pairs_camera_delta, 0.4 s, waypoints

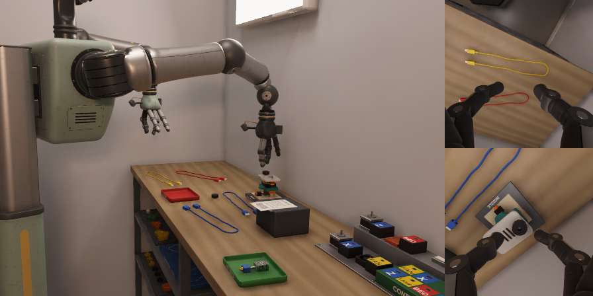R 153 46 1519, -2 99 16, 37 -14 92, 40, tips 0 -29 145, 23 103 129, 0 28 147, -23 102 129. L -302 -75 1769, -1 99 16, -64 -13 76, 39, tips 0 29 145, 23 -102 129, 0 -28 146, -23 -103 129. Base. Camera 431, 2 -99 -16

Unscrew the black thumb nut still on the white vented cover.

R: position x=+5 y=+0 z=+1 rotation rx=+0.4 ry=+1.6 rz=+0.2 thumb thumb_x=+0 thumb_y=+0 thumb_z=+0 index index_x=+0 index_y=+0 index_z=+0 middle middle_x=+0 middle_y=+0 middle_z=+0 ring ring_x=+0 ring_y=+0 ring_z=+0 | L: position x=+0 y=+0 z=+0 grip=+1 thumb thumb_x=+0 thumb_y=+1 thumb_z=+0 index index_x=+0 index_y=+0 index_z=+0 middle middle_x=+0 middle_y=+0 middle_z=+0 ring ring_x=+0 ring_y=+0 ring_z=+0
